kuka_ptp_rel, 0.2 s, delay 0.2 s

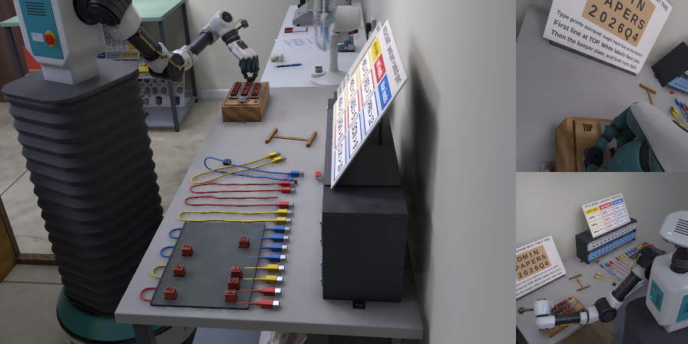R joints 37 -3 68 -42 -108 91, 522 -312 931, 0 -1 -100, -18 -98 1, 13, tips 16 27 125, 15 65 125, 7 45 63, -10 42 56, -22 42 51. Torso joints 403. Base. Camera -1094 -1350 1570, 74 47 -48, 51 -86 -7

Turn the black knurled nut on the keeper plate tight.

PTP_REL {A1 -5.28, A2 2.05, A3 9.64, A4 7.79, A5 7.64, A6 -19.21}
GRIP(18.6)
SET_middle({middle_x 0.0, middle_y -1.1, middle_z 5.0})
SET_ring({ring_x 0.1, ring_y -2.2, ring_z 4.1})
SET_little({little_x 0.2, little_y -1.5, little_z 3.1})
